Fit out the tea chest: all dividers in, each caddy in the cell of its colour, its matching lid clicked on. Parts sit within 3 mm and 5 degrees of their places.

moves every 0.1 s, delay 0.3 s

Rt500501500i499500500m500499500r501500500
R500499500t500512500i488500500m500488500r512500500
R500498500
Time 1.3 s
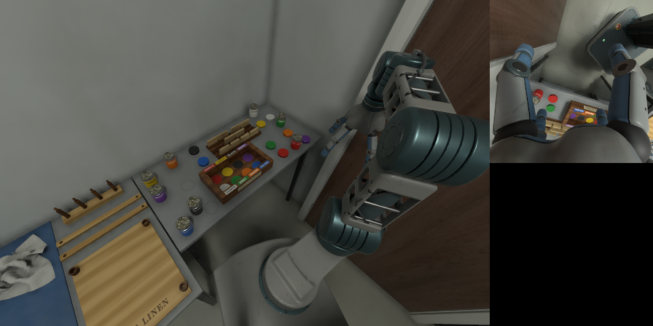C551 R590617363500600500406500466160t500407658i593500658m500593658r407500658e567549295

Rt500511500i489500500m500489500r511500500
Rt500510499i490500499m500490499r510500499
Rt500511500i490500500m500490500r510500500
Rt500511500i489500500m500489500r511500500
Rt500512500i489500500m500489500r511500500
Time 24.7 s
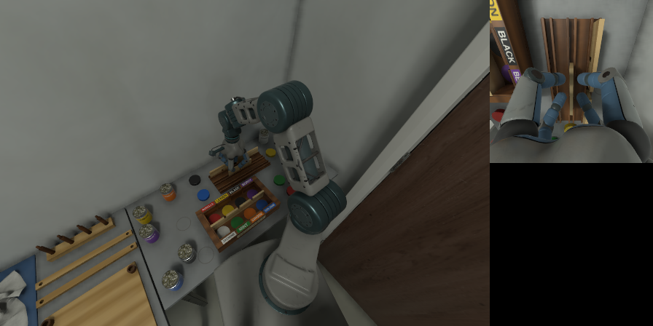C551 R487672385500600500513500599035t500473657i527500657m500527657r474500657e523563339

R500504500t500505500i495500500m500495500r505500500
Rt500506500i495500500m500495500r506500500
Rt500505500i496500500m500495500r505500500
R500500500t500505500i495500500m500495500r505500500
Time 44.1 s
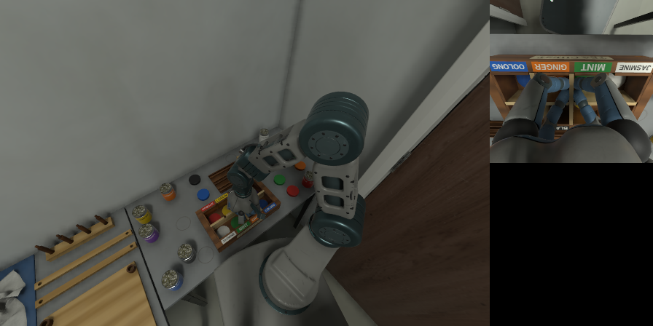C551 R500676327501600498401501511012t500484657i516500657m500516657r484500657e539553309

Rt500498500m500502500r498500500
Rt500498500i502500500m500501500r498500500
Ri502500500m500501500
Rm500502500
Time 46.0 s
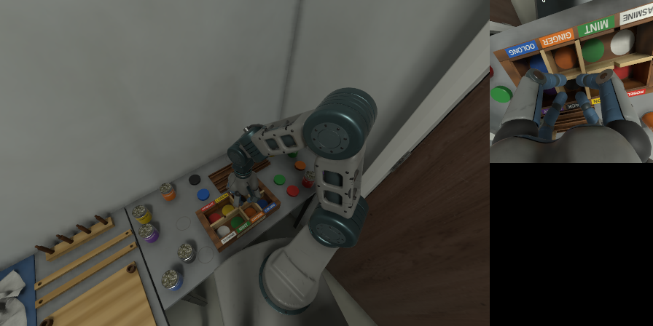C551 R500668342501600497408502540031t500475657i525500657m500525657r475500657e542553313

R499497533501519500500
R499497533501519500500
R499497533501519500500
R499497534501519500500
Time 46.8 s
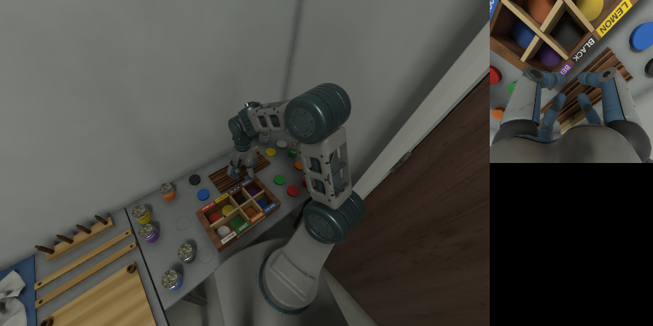C551 R498665370500600499444501583040t500471657i530500657m500530657r471500657e537558326

R499497534501519500500
R498498534501519500500
R499497533501519500500
R500498533501519500500
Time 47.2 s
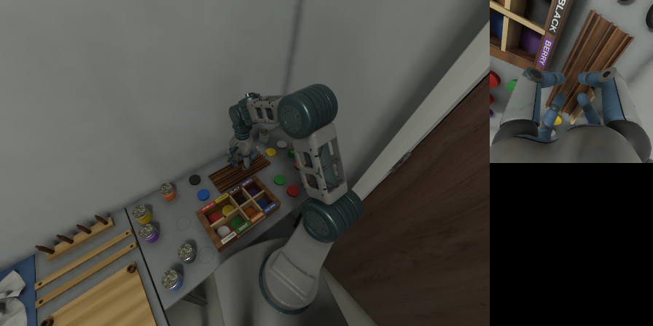C551 R497664384500600498470501595040t500471657i530500657m500530657r471500657e534562335

R499500531501518500500
R499504524501514500500
R499507517501510500500
R500508508
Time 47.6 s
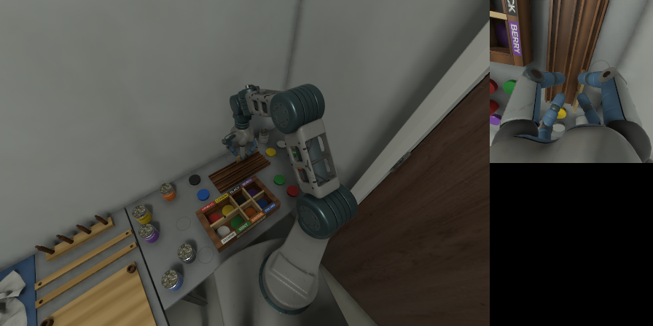C551 R496663398500600499498501600040t500471657i530500657m500530657r471500657e531567343

R500506503
hold
R500501500
hold
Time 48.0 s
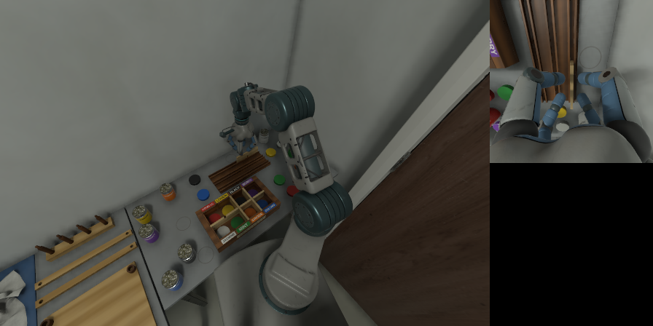C551 R496666405500600500513500599040t500471657i530500657m500530657r471500657e528570348

hold
hold
R500504500
R500510500t500502500i497500500m500497500r502500500
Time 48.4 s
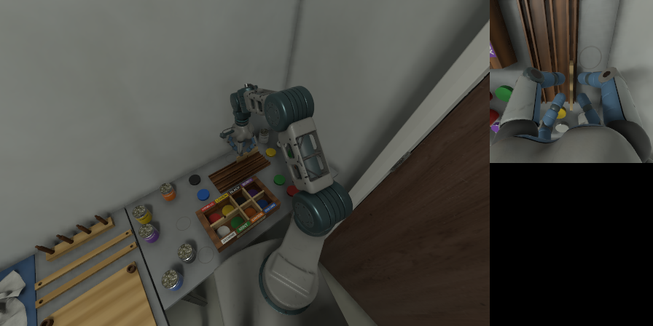C551 R496666406500600500513500599040t500471657i530500657m500530657r471500657e528571348

R500517500i495500499m500496499r504500499
R500520501t500503500i496500500m500497500r503500500
R500519500t500504501i496500501m500496501r503500501
R500514500i496500501m500497501r503500501
R500508500t500504500i495500500m500496500r504500500
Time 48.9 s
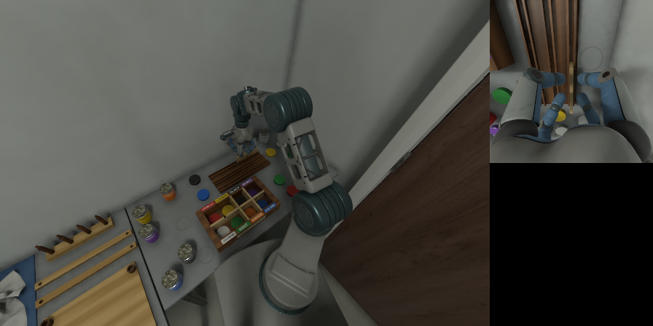C551 R496670406500600500513500599037t500472657i528500657m500528657r472500657e527572349

R500504500t500506500i494500500m500495500r505500500
Rt500506500i494500500m500495500r505500500
Rt500505500i495500500m500495500r504500500
Rt500506500i494500500m500495500r505500500
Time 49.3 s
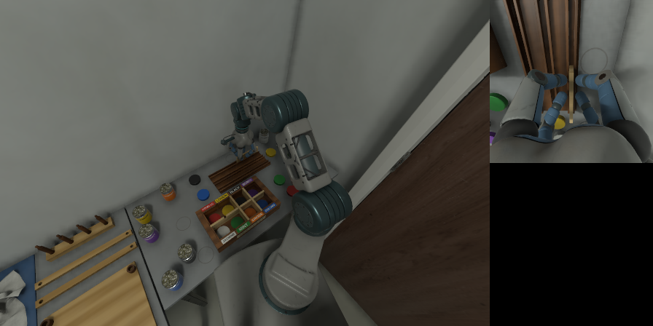C551 R496677406500600500513500599029t500476658i523500658m500524658r476500657e526575351

Rt500506500i494500500m500495500r505500500
Rt500500499i499500499m500495500r505500500
Rt500503498i495500497m500497498r503500498
Rt500508496i488500494m500490495r509500495
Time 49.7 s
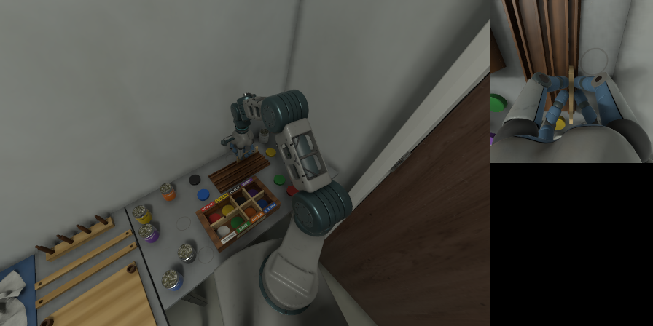C551 R496677406500600500513500599017t500483658i517500658m500519657r481500657e526575351

R500496500t500513494i481500490m500485491r515500491
R500489500t500514493i480500489m500483490r517500491
R499480497500498500500e505494492
R498474491500495500500t500512494r515500492
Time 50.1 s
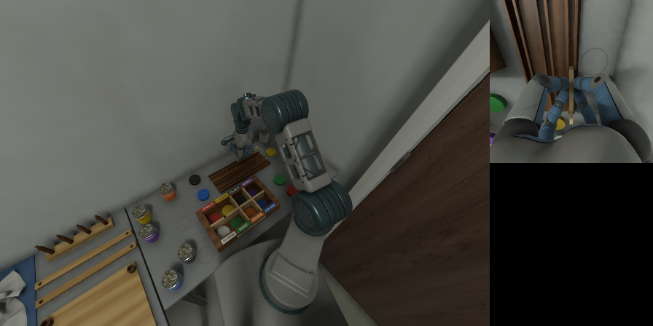C551 R496677406500600500513500599013t500484658i516500658m500516657r484500657e526575351

R498475481499491500500
R496481472499486500500
R496488466499483500500
R495493464498481500500
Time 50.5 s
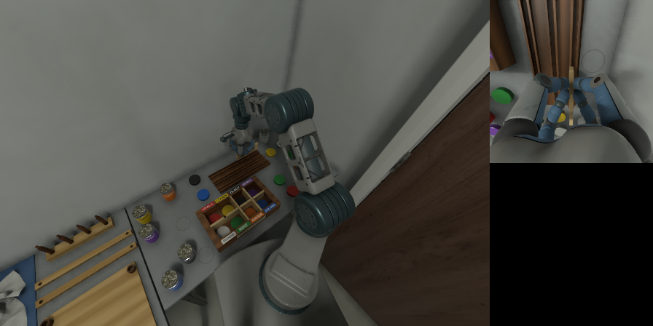C551 R496668403500600500508500600011t500485657i515500657m500515656r485500656e528572348

R495495464498481500500
R495497464498481500500
R496496464498482500500
R495496464498482500500
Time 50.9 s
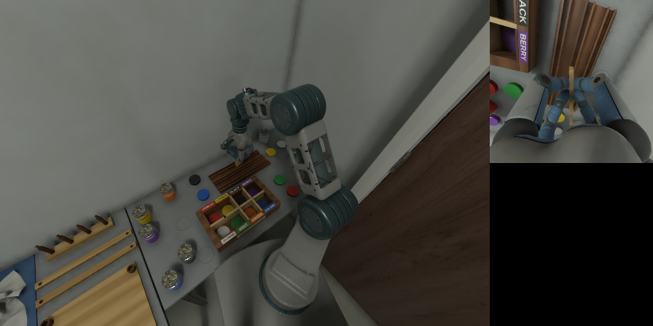C551 R494664389500600499483501599011t500485657i515500657m500515656r485500656e531565339

R495497464498481500500
R495497464499481500500
R495497464499482500500
R495496464498482499500
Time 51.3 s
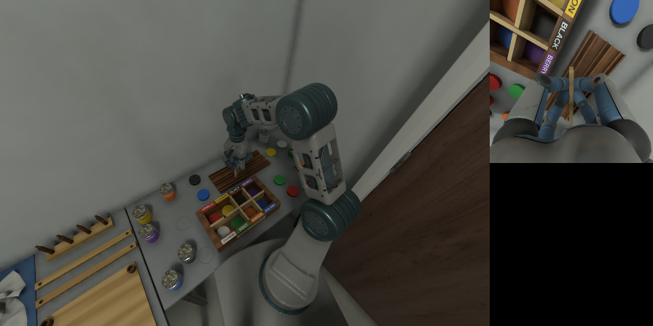C551 R493662374500600497458503590011t500485657i515500657m500515656r485500656e533560331

R496496464498481499500
R496497464498481500500
R496497464498482500500
R495496465498482500500i481499490m501485492r515499492
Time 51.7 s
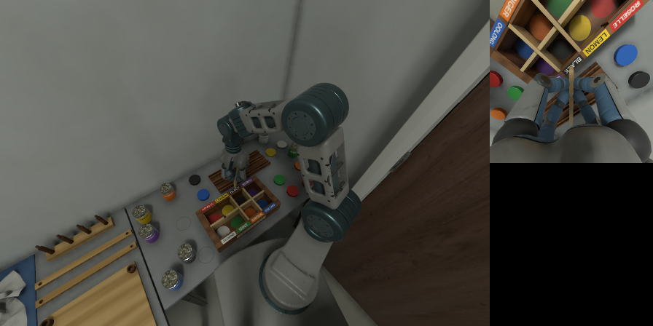C551 R491661359502600496435505576011t500485657i515500657m500515656r485500656e535556323

R494496464498481500500
R495497464498481500500
R495497464498482500500
R495496464499482500500i481499489m501485492r515499492
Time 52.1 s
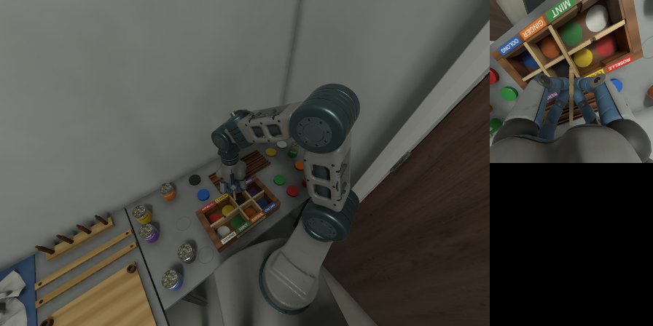C551 R490659344503600494417506555011t500485657i515500657m500515656r485500656e537553316

R495497465499482500500i481499489m501485492r515499492e505499488
R495499466498482500500i481499489m501485492r515499492e503500490
R497502471498485500500i481499489m501485492r515499492
R498506480499490500500i481499489m501485492r515499492
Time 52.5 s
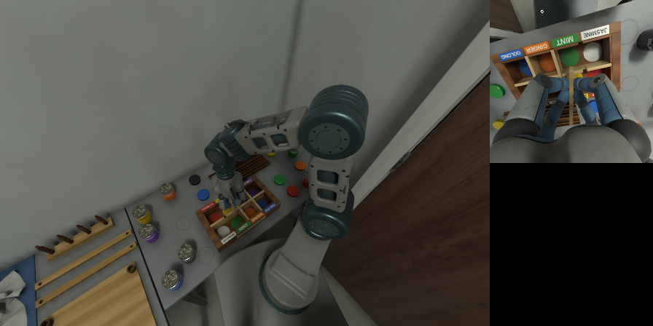C551 R488658328505600494405506531011t500485657i515500658m500515656r485500656e539551310

R498508489499494500500i481499489m502485492r515499492
R499507496i481499489m502485492r515499492
R500504499i481499489m502485492r515499492
R500502500i481498489m502485492r515498492
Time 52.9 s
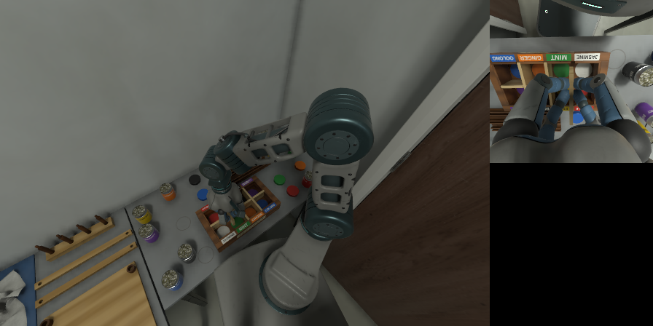C551 R487659318506600494401507512011t500485657i515500657m500515656r485500656e539551307

Ri481498489m502485492r515498492
Ri481498489m502485492r515498492
R500500500i481498489m502485492r515498492
Ri481498489m502485492r515498492
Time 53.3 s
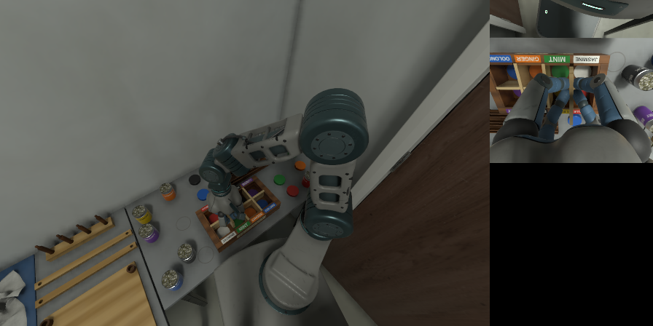C551 R487661317506600493401507511011t500485657i515500657m500515656r485500656e538551308

Ri481498489m502485492r515498492
Ri481498489m502485492r515498492
Ri481498489m502485492r515498492
Ri481498489m502485492r515498492
R501500499i481498489m502485492r515498492
R502502498499500500500i481498489m502485492r515498492
R501505499i481498489m502485492r515498492
R500507500i481498489m502485492r515498492
R500506501501500501500i481498489m502485492r515498492
R500504501502500502500i481498489m502485492r515498492
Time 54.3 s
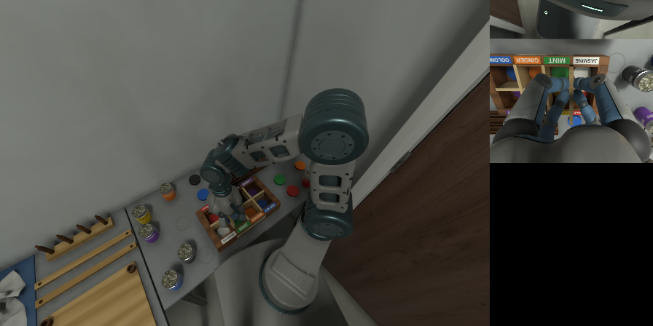C551 R487662317506600492401507511011t500485657i515500657m500515656r485500656e538551308

R501505499504500503500i481498489m502485492r515498492
R501508497505500504500i481498489m502485492r515498492
R502507497505500503500i481498489m502485492r515498492
R502504498503500502500i481498489m502485492r515498492
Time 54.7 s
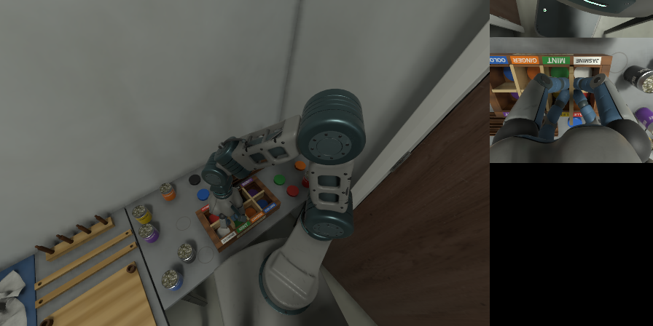C551 R487664317504600494401505511011t500485657i515500657m500515656r485500656e537552308

Ri481498489m502485492r515498492
R500500500i480498489m502485492r514498492
Ri480498489m502485492r514498492
Ri480498489m502485492r514498492
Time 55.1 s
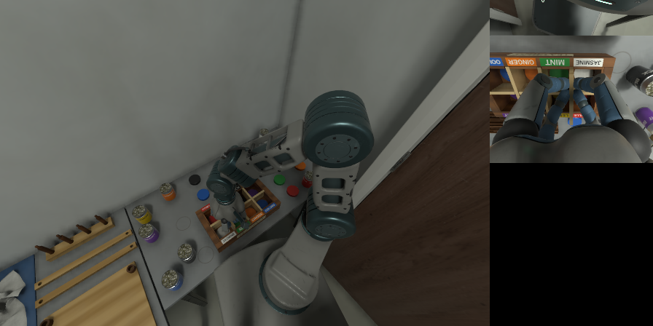C551 R488667316500600499401500511011t500485657i515500657m500515656r485500656e539551306

Ri480498489m502485492r514498492
R500503500i480498489m502485492r514498492
R500509500i480498489m502485492r514498493
R500515500i480498489m502485492r514498493
R500519500i480498489m502485492r514498493
R500517500i480498489m502485492r514498492
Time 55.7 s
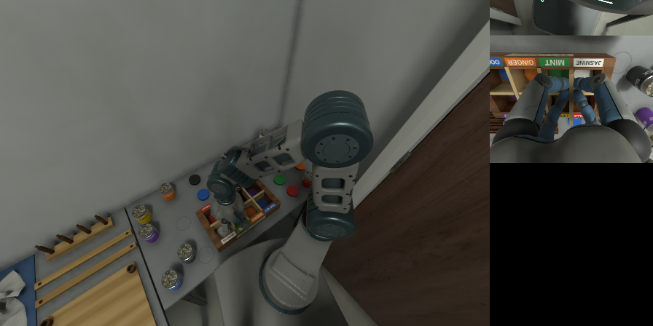C551 R488667316500600499401500511011t500485657i515500657m500515656r485500656e538551306

R500513500t501512494i480498489m502485492r514498492
R500507500t501512494i480498489m502486493r514497493
R500503500t501512494i480497489m503486493r514497493
R500501500t500506497i490499495m501493496r507499496
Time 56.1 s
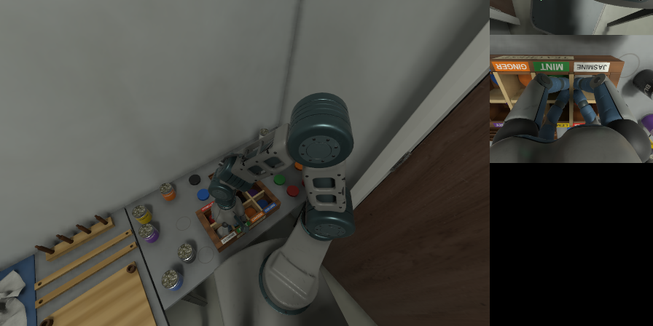C551 R488675316500600499401500511011t500485657i515500657m500515656r485500656e533553307

Rt500499500i501500500m500500499r500500499
Rt500498500i502500500m500502500r498500500
Rt500496500i504500500m500504500r496500500
Rt500493499i507500499m500506500r493500500
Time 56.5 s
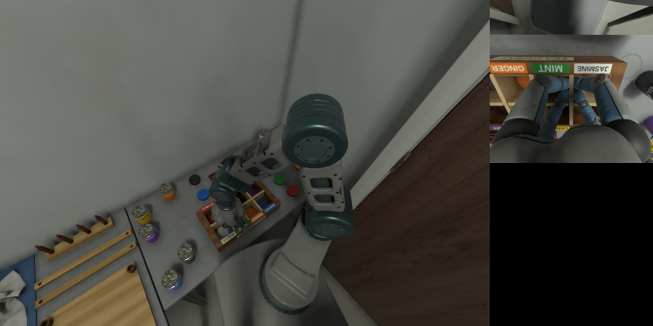C551 R488676316500600499401500511013t500484657i516500658m500516657r483500656e531554308

Rt500493499i507500499m500507500r492500500
Rt500496500m500504501r495500501
Rt500497501r499500501
R501500499t500500501i498500499m500497499r502500499
R501499499t500503499i492500498m500491497r508500497
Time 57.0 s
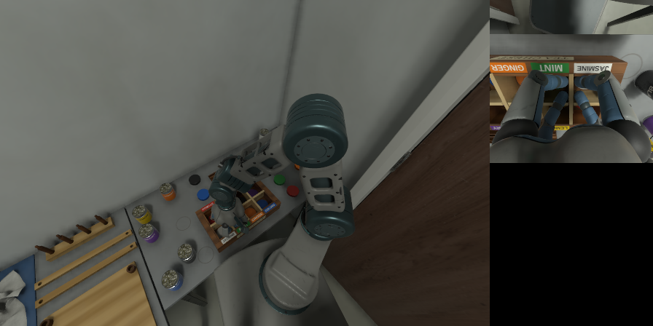C551 R488676316500600499401500511025t500478656i521500657m500523657r476500656e531554308

Rt500507497i487500495m500487494r512500494
Ri490500496m500490495r510500496
Rt500497502i507500503m500506503r495500503
Rt500494503i510500504m500509504r493500504
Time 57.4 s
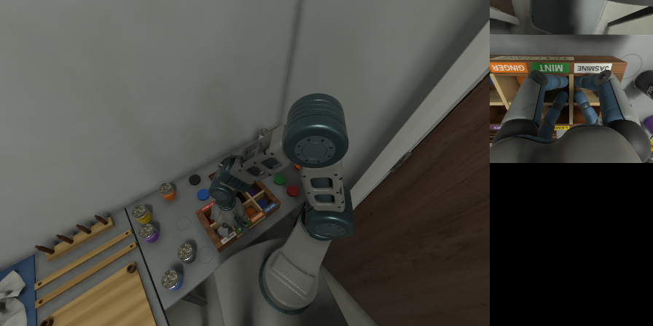C551 R488676316500600499401500511020t500479656i518500655m500519656r480500655e531554308

Rt500494503i511500504m500510504r493500504
Ri505500502m500505502r497500502
R501496500t500497501m500501500r499500500
R501489499i503500501r501500499
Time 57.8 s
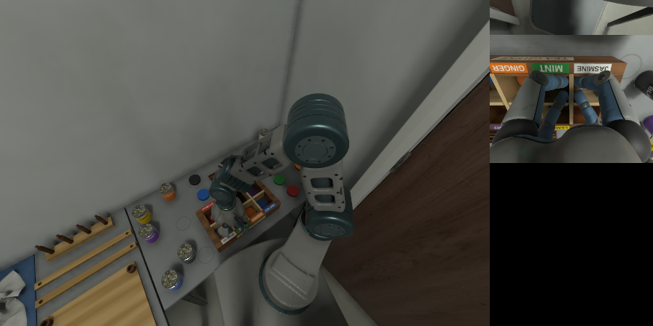C551 R488676316500600499401500511024t500479657i521500657m500521657r478500657e531554308

R494483499
R483479498t500501500i499500500m500499500
R469481497t500495500i505500500m500506500r494500500
R456487495t500495499i505500499
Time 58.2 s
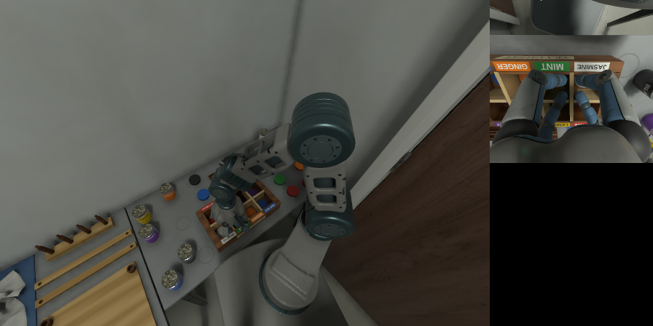C551 R488673316500600499401500511029t500475658i525500658m500524658r476500658e533553307

R447492495t500490499i510500499m500511500r489500500
R444494494t500490500i510500500m500511500r489500500
R445495494t500491500i509500500m500509500r490500500e461513503
R445495494t500493500i508500500m500507500r492500500
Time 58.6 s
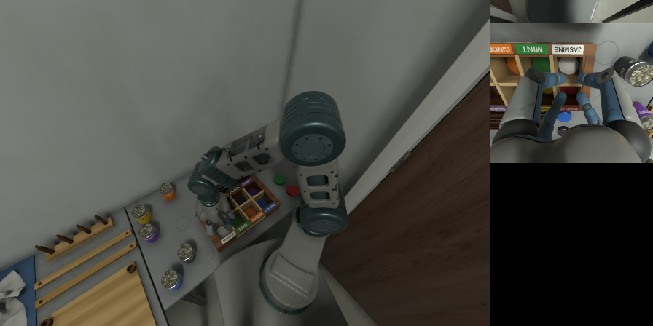C551 R473666314500600499401500511038t500471658i528500658m500528658r472500657e529553308

R445495494i505500500
R444496495
R445496495
R445495494501501501500
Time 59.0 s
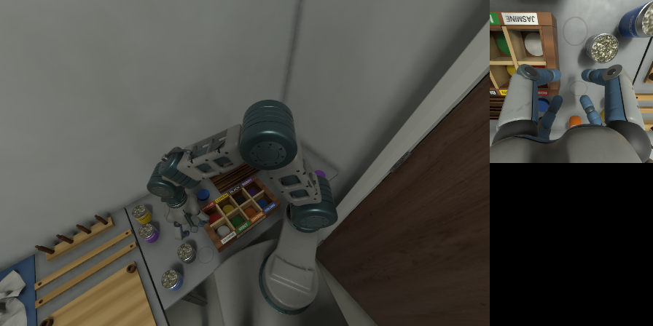C551 R450663311501600499401501511059t500461657i539500658m500538658r461500658e512558309

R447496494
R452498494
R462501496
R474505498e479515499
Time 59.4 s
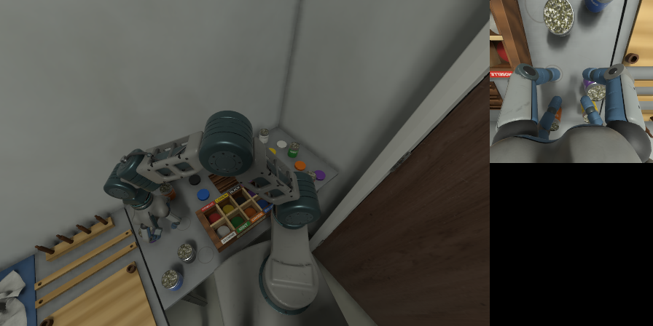C551 R427661308501600500401501512061t500459657i540500658m500540658r459500658e494564309

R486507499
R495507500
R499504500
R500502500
